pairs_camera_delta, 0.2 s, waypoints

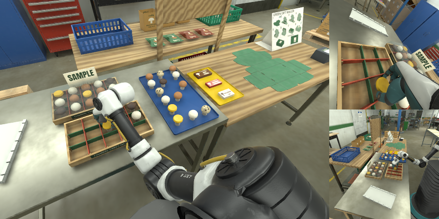R -257 65 713, -2 68 73, -95 -24 20, 26, tips 15 17 124, 15 73 126, 7 44 67, -10 41 60, -22 41 54. Base. Head -43 46. Camera 1471, 2 -68 -73

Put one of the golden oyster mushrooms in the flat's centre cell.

position x=+2 y=-5 z=-4 grip=+7 thumb thumb_x=+0 thumb_y=-7 thumb_z=+0 index index_x=+0 index_y=+8 index_z=+0 middle middle_x=+0 middle_y=+0 middle_z=+1 ring ring_x=+0 ring_y=+0 ring_z=+1 little little_x=+0 little_y=+0 little_z=+0 | head pan=+0.1 tilt=+0.0
